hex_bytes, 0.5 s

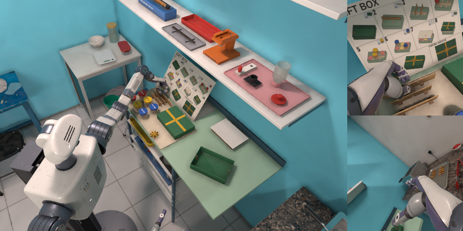R 14 979 345, 68 -3 74, 73 -8 -68, 96, tips 15 -12 123, 21 106 124, 4 106 125, -13 107 122, -28 104 102. L -64 1186 1309, 21 93 -31, -83 0 -55, 13, tips 15 -33 124, 23 -61 125, 7 -61 125, -10 -40 66, -21 -39 60. Camera 1248, 1 74 68, 100 -1 0

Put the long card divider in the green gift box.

8008008008008008000008008008008008008008008008008008008008008008007AC7FD8FB800800800DD5800800800800800800800800800800800800800800800
